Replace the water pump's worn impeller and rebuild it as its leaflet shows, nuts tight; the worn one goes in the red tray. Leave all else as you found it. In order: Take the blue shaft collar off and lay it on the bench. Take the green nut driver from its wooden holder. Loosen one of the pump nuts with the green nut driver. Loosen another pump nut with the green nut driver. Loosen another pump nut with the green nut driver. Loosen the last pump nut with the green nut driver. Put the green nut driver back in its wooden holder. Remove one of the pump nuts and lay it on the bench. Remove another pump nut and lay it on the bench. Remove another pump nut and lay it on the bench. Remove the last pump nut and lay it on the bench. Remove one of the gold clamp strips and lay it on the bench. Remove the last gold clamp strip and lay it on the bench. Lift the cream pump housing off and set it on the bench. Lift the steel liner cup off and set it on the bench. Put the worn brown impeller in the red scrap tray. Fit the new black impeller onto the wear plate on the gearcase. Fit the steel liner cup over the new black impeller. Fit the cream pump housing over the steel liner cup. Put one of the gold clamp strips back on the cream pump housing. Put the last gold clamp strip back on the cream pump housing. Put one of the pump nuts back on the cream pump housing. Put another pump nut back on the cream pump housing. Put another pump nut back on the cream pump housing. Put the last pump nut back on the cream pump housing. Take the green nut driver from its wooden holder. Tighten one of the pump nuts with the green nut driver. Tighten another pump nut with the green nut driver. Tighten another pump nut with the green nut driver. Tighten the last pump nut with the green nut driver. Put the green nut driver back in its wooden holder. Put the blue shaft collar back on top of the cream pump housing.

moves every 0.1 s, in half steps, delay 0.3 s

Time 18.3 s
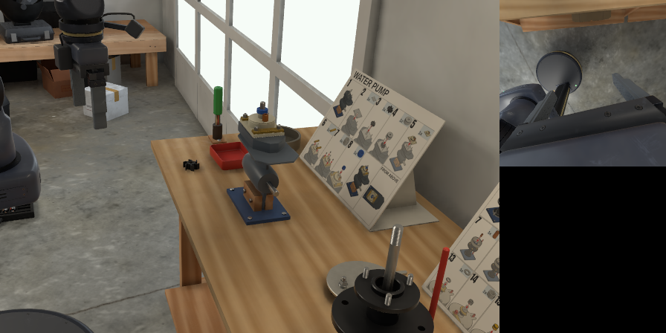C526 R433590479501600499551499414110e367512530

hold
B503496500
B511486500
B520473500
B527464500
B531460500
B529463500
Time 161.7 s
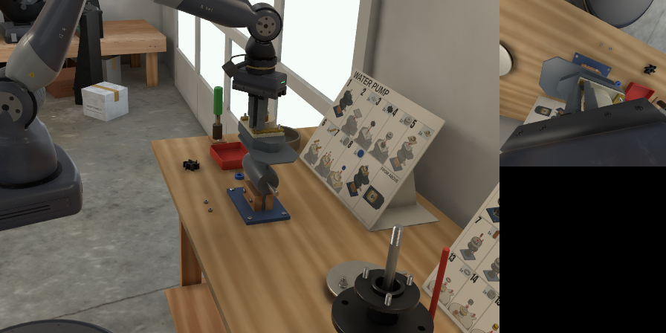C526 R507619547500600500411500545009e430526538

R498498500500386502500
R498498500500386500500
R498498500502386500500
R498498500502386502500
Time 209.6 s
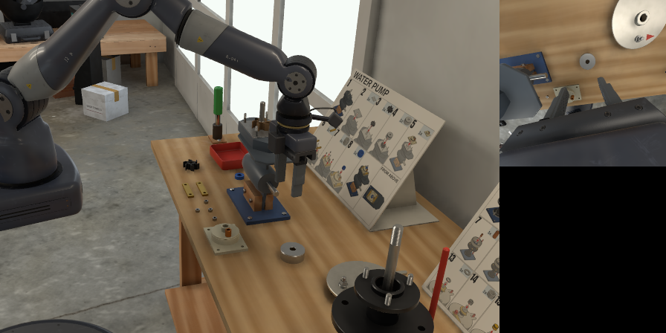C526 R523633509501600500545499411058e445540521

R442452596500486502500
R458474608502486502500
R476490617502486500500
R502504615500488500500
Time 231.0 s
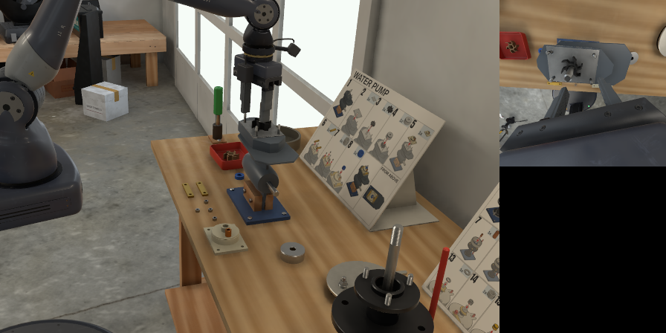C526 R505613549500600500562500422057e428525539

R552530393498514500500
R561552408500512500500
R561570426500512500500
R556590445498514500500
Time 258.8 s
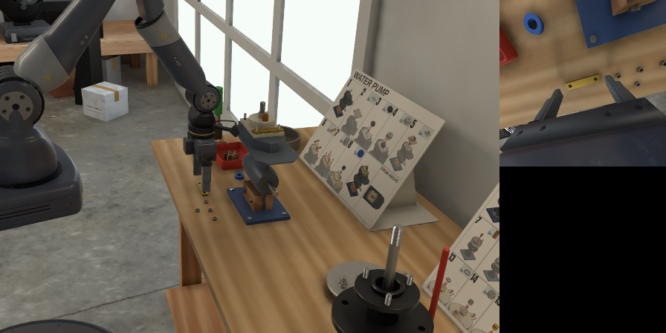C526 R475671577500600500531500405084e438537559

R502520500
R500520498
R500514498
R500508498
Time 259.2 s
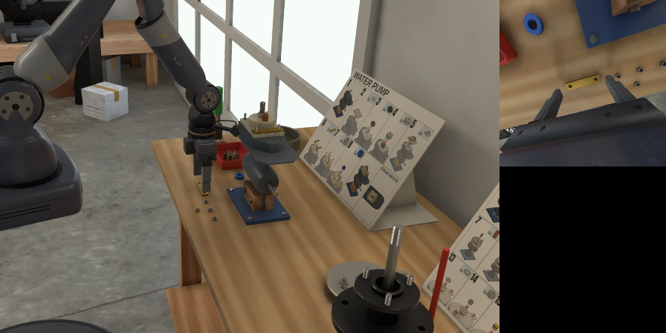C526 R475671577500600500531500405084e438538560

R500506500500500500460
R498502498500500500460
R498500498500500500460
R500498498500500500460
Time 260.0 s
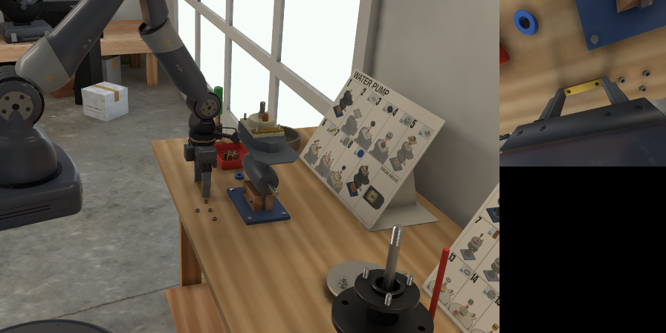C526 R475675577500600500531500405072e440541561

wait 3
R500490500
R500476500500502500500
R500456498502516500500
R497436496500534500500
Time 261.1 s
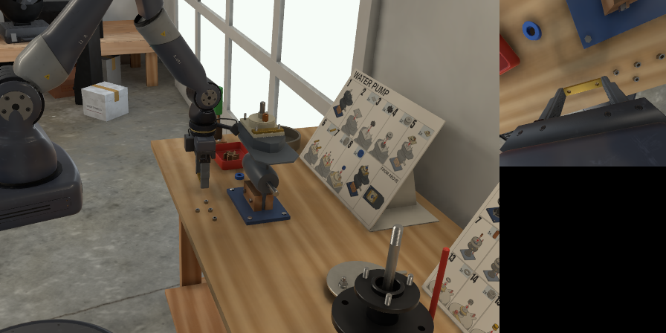C526 R475667577500600500518500402071e435535558

R529380477498568500500
R543386475500568500500
R561398478500568500500
R578410484498566500500
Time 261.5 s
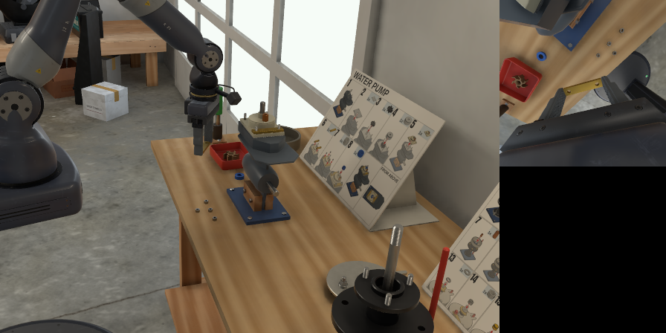C526 R476642574500600500471500404071e421523550

R595432489498566500500
R598458495500564500500
R581490498500556498500
R557512499500544498500
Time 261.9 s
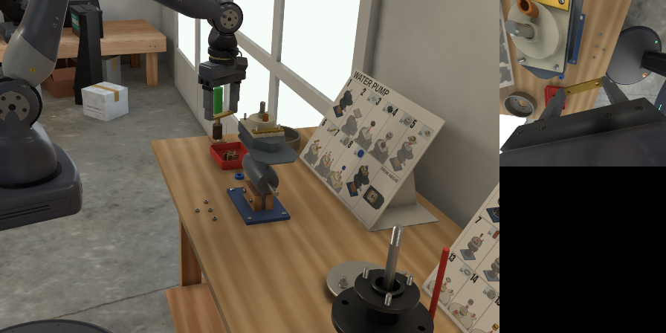C526 R489619570500600500428500431071e418520545

R528514500500524498500
hold
hold
R498498500500500500500
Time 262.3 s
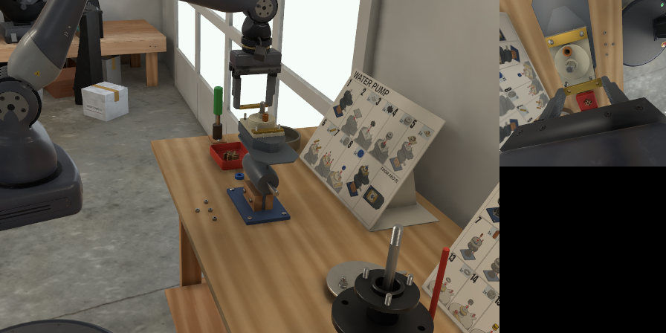C526 R506615569500600500406500466071e430527547

hold
hold
R498502498
R498506498
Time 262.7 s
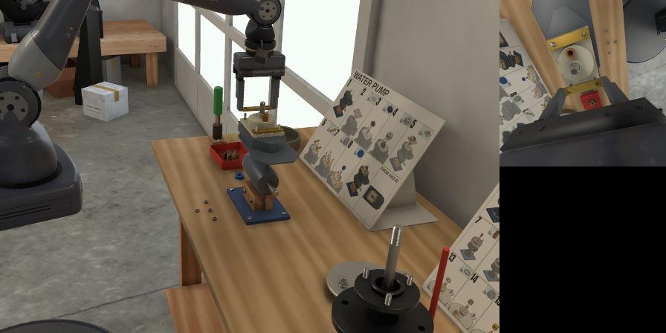C526 R507616569500600500405500469071e431528547

R498510498500502500500
R498512498
R498512498
R498512498
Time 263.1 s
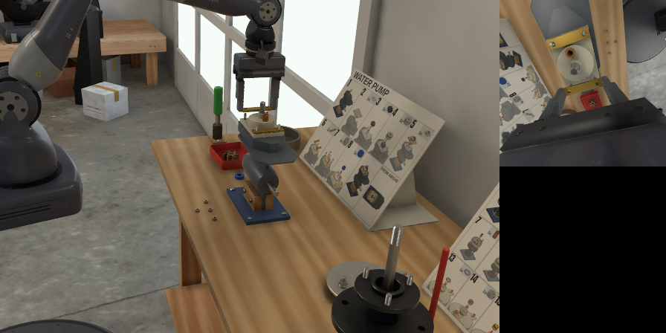C526 R507617569500600500405500469071e431528547

R498512498
R498510500
R500508500
R500506498
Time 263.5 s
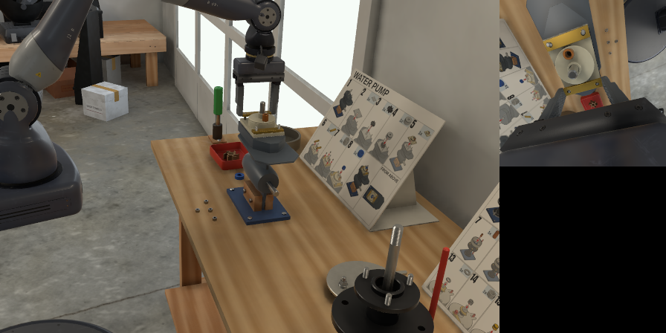C526 R507619569500600500405500470071e432529547

hold
R498500498
hold
hold
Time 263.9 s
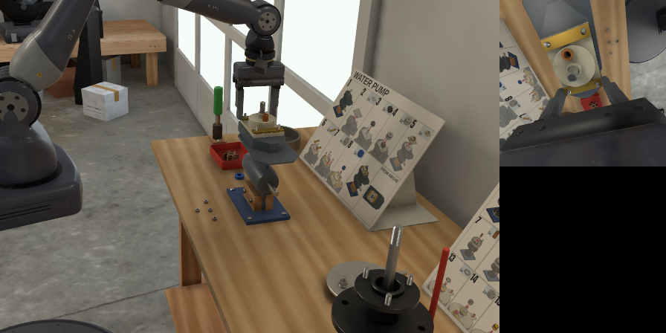C526 R507621569500600500405500470071e432529547

R498500498500500500513
R498498498
hold
hold
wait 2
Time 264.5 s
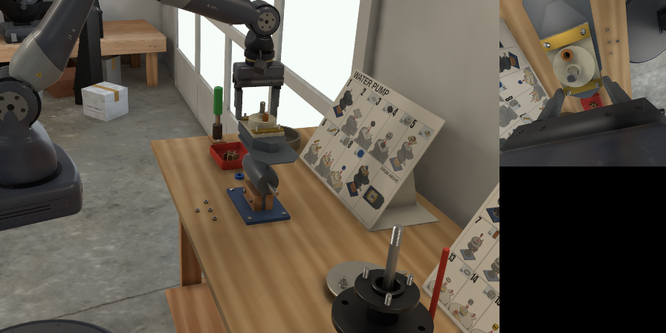C526 R507622569500600500405500470080e432529547

hold
R498492500
R498482498500496500500
R489468496500482500500
R472460490500466500500
R438472481500450500500
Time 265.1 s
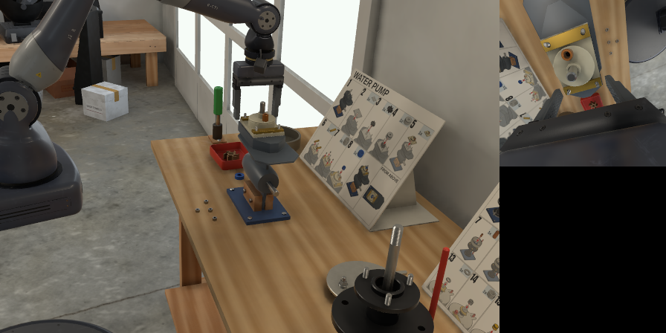C526 R507620569500600500405500470084e432529547

R411498473502438500460
R398532467502434502460
R398560465500432502460
R413588471500432500460
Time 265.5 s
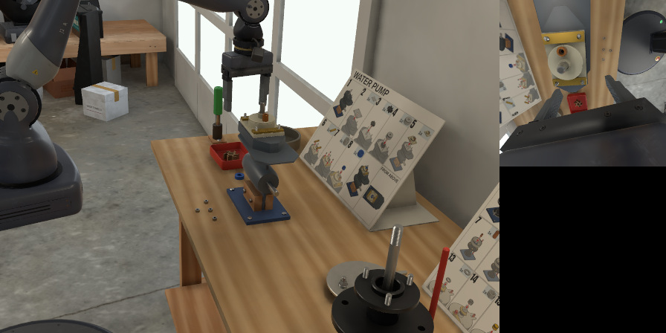C526 R498615567500600500418500443084e425524545

R434606478500432500460
R468618487500434502465
R493626495500432502500
R510628500500432500500
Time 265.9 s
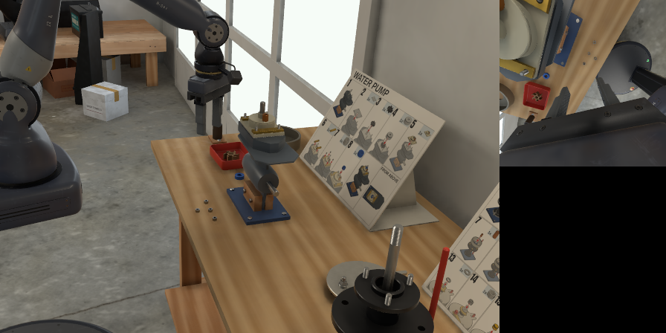C526 R478630560501600500456501410049e414518542

R514618502500436500500
R512596502500444500500
R506570501502456500500
R502536500502476498500
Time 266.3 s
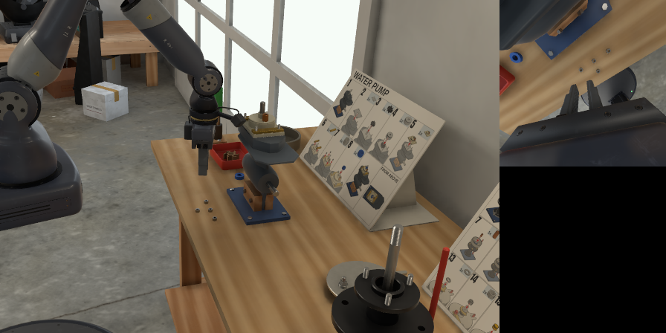C526 R477657559500600500505500400019e429527546

R500510500500492498500
hold
hold
R500510498500502500500
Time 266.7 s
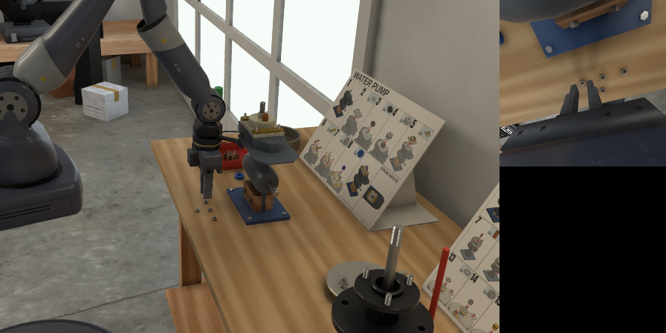C526 R479670560500600500531500405019e441536549

R500522500500504500500
R500522500
R500514500
R498508498
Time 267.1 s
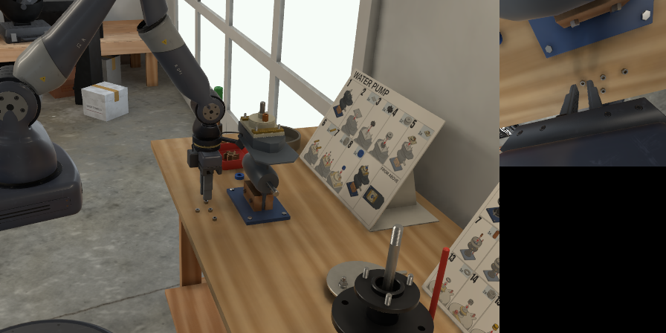C526 R479672560500600500530500405019e441537549

R500504498502500500481
R500502498
hold
hold
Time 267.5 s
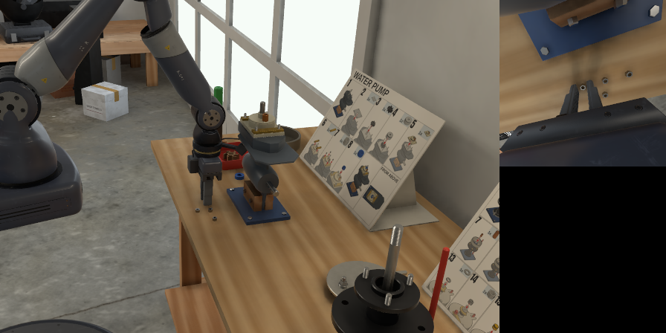C526 R479675560500600500530500404018e443540550

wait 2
R498490500
R496478499500496500500
R483466495500474500500
R466458491500446500500
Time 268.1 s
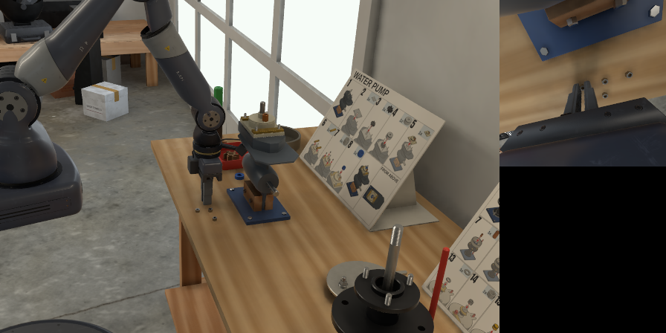C526 R479675560500600500530500404009e444540550

R450438488500418500500
R441420483500402500500
R447404486500392502500
R466396491500390502500
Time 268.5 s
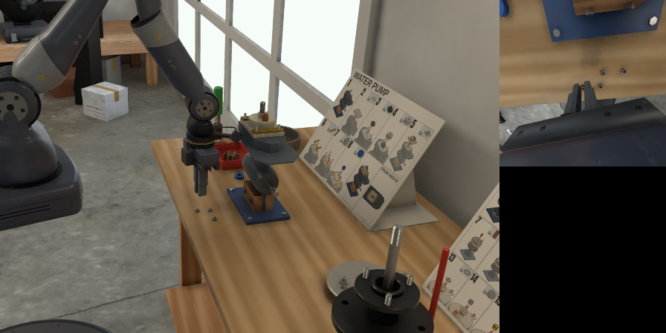C526 R474667559500600500555500416009e438534548

R496392501500390502500
R526392508500390502500
R553400516500390502500
R572412521502390502500
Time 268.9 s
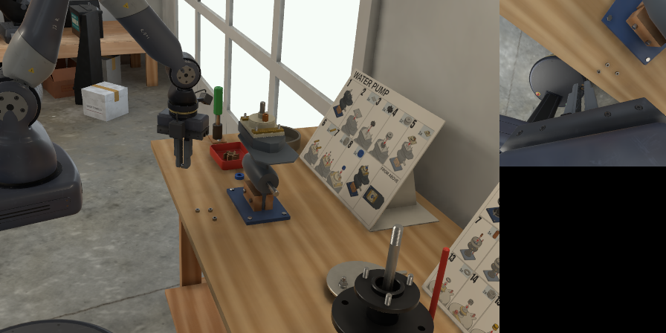C526 R465646556500600500598500480009e419520543

R585426525502392500500
R593436528502392500500
R596450530500390500500
R591464526500392500500
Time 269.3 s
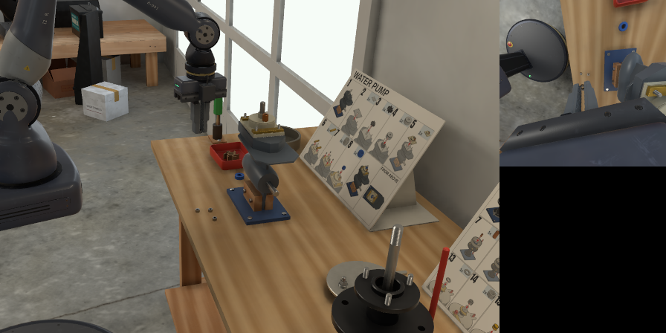C526 R477626560500600500581500558009e411517541

R572482519502408500500
R547498513502430500500
R523502507502460500500
hold
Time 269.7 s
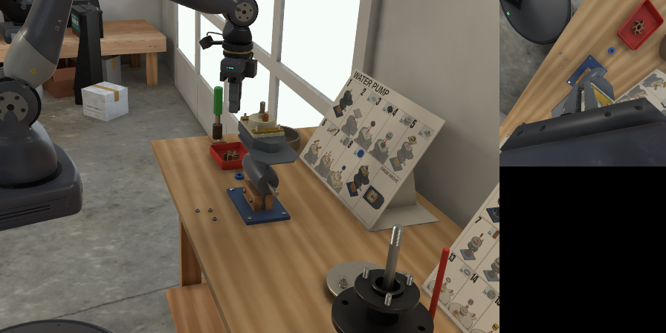C526 R496616566499600499516501599009e421522544

hold
R498500498500500498500
hold
hold
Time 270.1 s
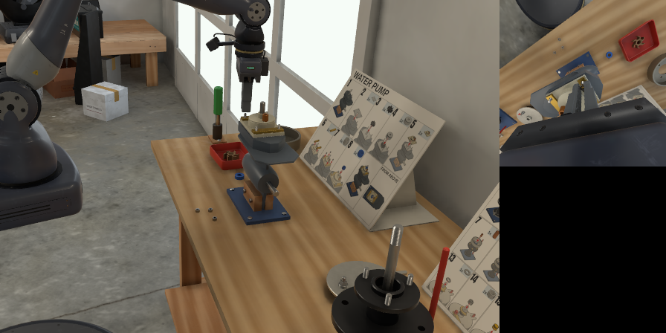C526 R501616567499600500491500600009e426525545

R498502498
R498504498
R498506500
R498508500
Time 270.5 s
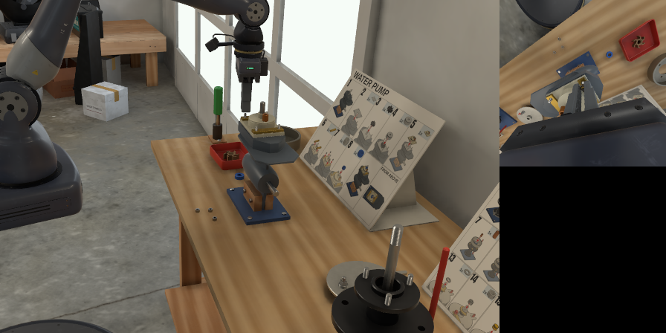C526 R501616567500600500491500600009e426524545

R498508498
R498506498
R500504498
R498504498500502500500
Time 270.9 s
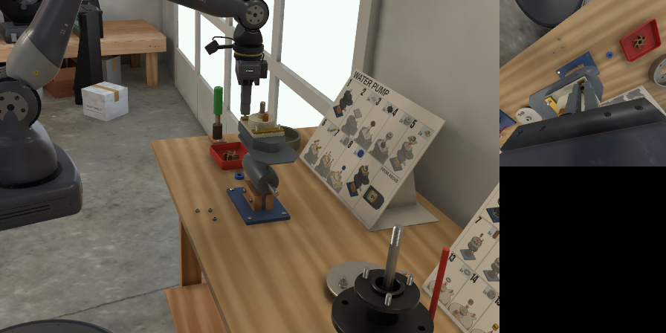C526 R501618567500600500491500600009e426525545

R498502498500518500500
R498502500500536500500
R498502500500552500500
R498502500500568500500
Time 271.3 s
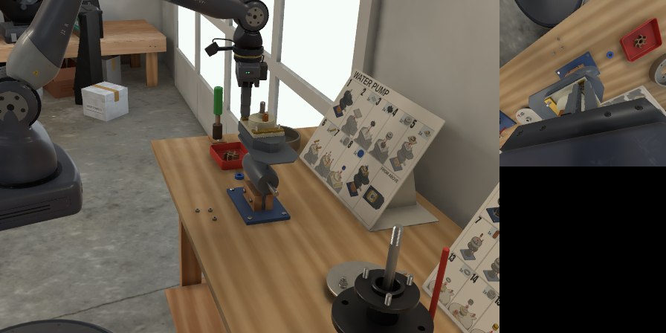C526 R501619567500600500493500600009e426525545

R498502500500588500500
R498500500498608500500
R498500500498616500500
R498500500500616500500
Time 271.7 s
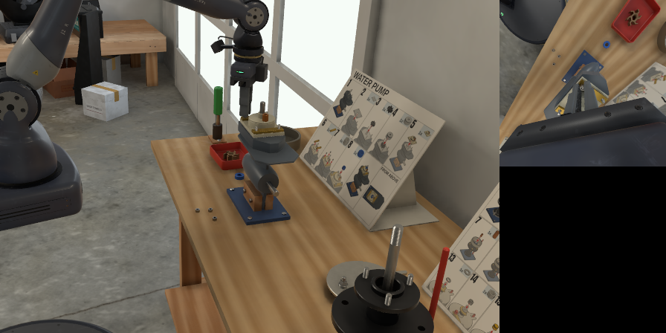C526 R501619567500600500536500593009e426525545

R498500500500616500500
R498500500498616500500
R500500500498618500500
R500500500500618500500
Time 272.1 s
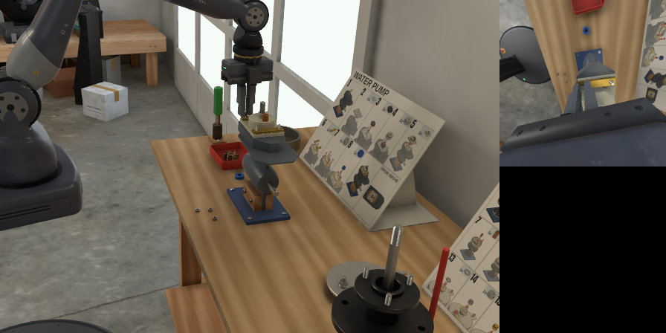C526 R501619567500600500594500535009e426525545

R500500500500616500500
R500500500500616500500
R500500500500616500500
R500500500500616498500
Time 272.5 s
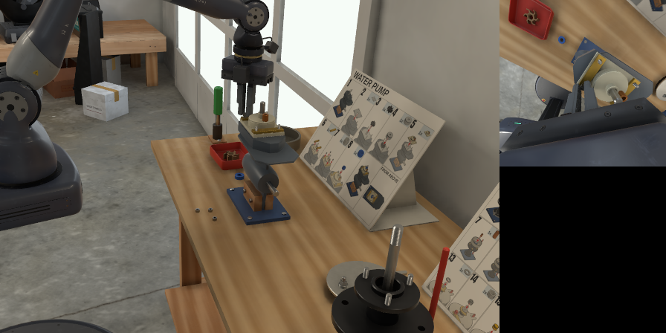C526 R501619567500600500587500450009e427525546

R500500500500616498500
R500500500500618500500
R500500498500616500500
R500500498498616498500
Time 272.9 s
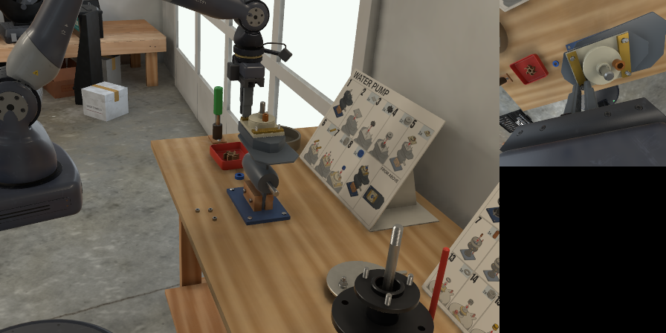C526 R501619567500600500518500402009e427525546

R498500498498618498500
R498500498500618500500
R498500498500616500500
R498500498498616500500
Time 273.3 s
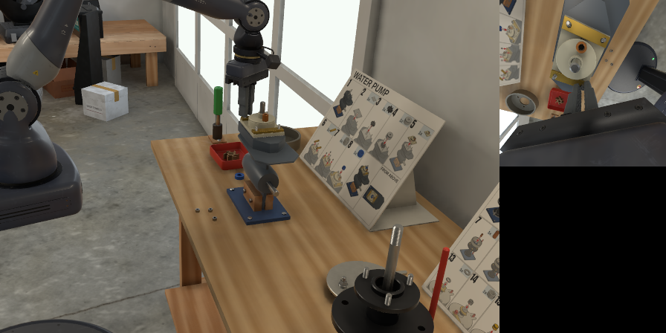C526 R501619567500600500436500423009e427525545

R498500498498616500500
R498500498498616498500
R498500498498618498500
R498500498498608500500
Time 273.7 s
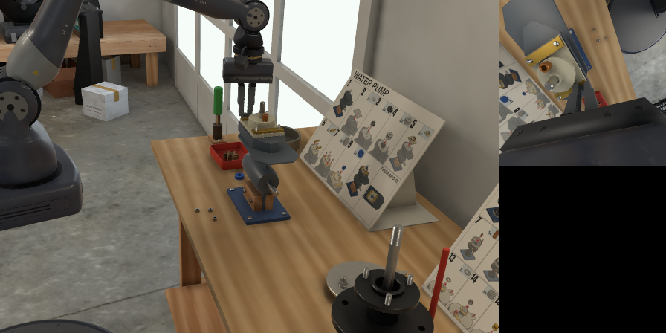C526 R501619567500600500400500500009e427525545

R498498498500570500500
R498496498
R498496498500504500500
hold
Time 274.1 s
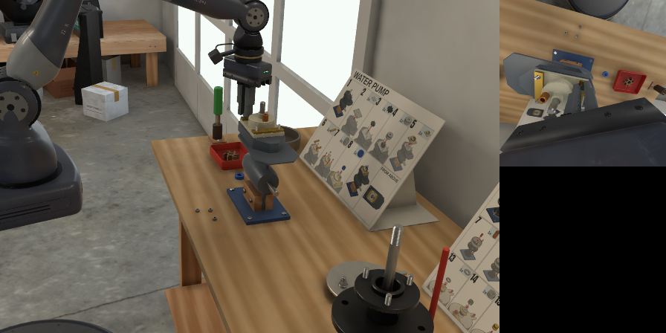C526 R501619567500600500431500572009e427525545

hold
R498496498500500500510
R498498498500500500504
hold
hold
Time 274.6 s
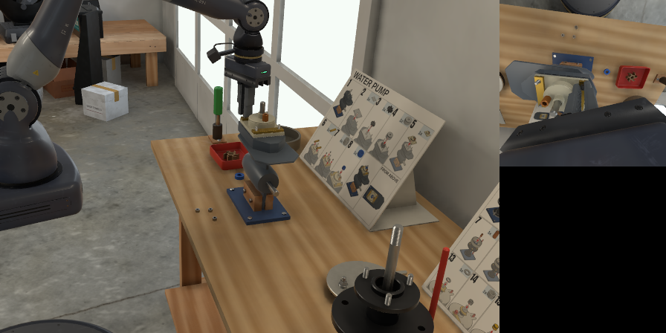C526 R501619567500600500434500575009e426525545

hold
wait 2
R500488500
R498476498500494500500
R489466496500470500500
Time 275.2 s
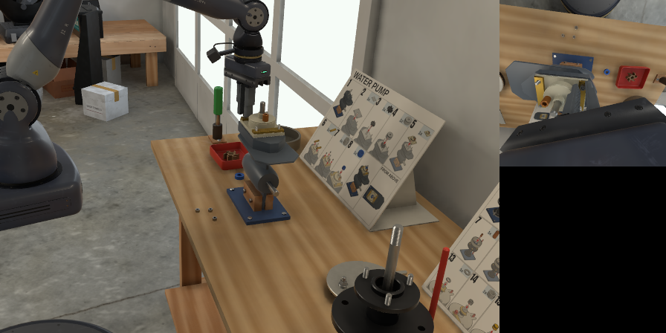C526 R501619567500600500434500575013e426525545

R476466490500442500500
R452488479502414500500
R428520469502392502506
R421554462500384502500
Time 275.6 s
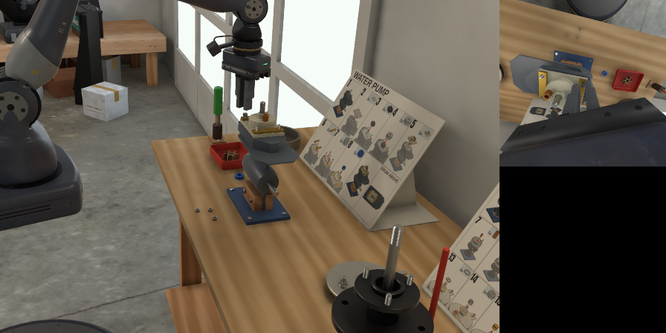C526 R499614567500600500423500564013e424524545

R425580459500384500500
R437600461502382500500
R452610463502382502500
R473618468500382502500
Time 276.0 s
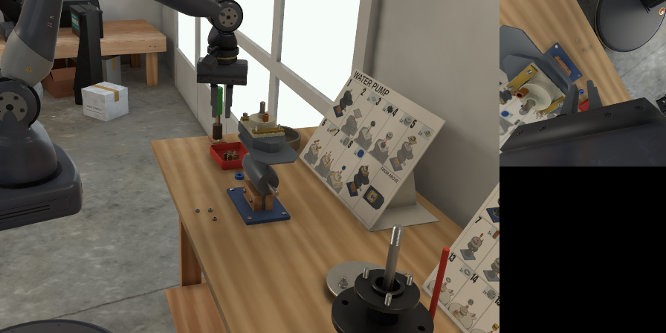C526 R485621560500600500400500490019e415518541

R492620473500382500500
R509620478500380500500
R524612484502384500500
R527590490502400500500
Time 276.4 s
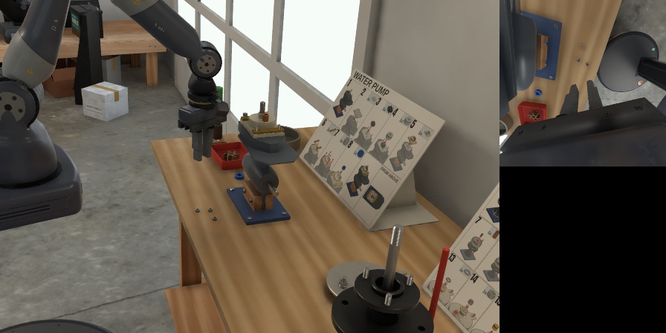C526 R477645552500600500444500417019e421521541

R522566497500422500500
R512532498500458498500
R504508499
R498498498500498500500
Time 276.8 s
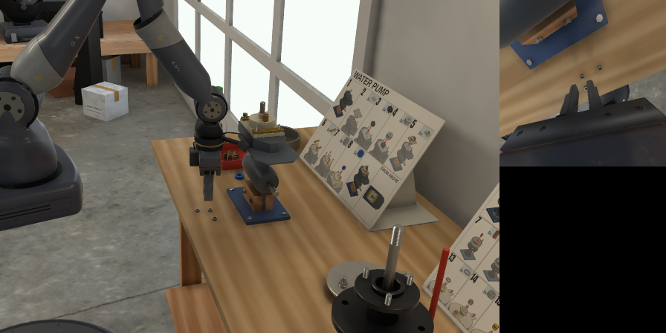C526 R481668550499600500519500402019e439534542

R498498500
hold
R498502500500502500500
R498510500500506500500
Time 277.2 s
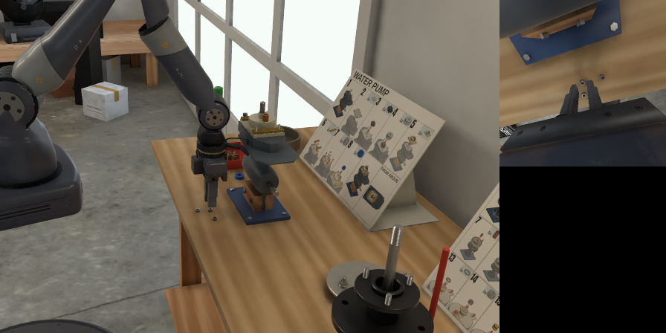C526 R482670550500600500531500405019e442537543

R500520500500510500500
R500520500
R500514498
R500508498
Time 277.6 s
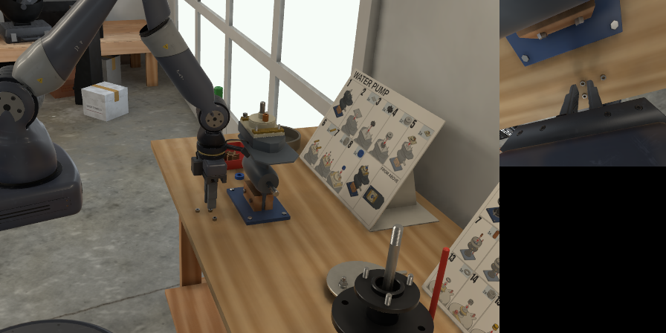C526 R482672550500600500528500404019e443538543

R500504500500500500481
R500502500
hold
hold
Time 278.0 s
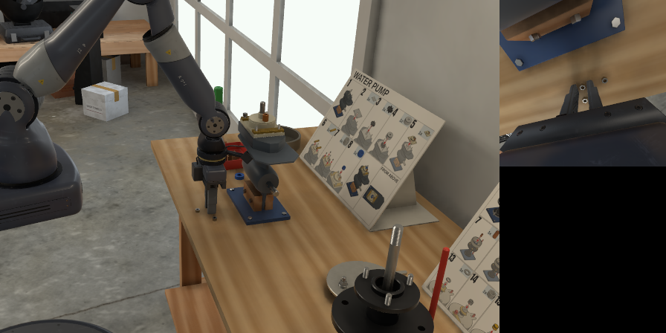C526 R482675550500600500526500403019e445540543

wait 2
R498490500
R496478499500498498500
R483462497502478500500
R471446492502454500500
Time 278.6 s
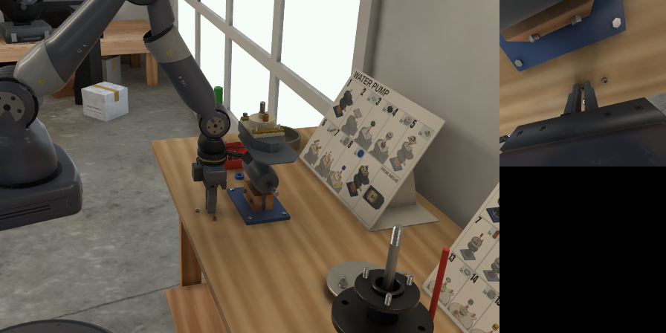C526 R482675550500600500526500403009e446540543

R460422490500432500500
R455398487500416500500
R468386489500410502500
R489382492500408502500
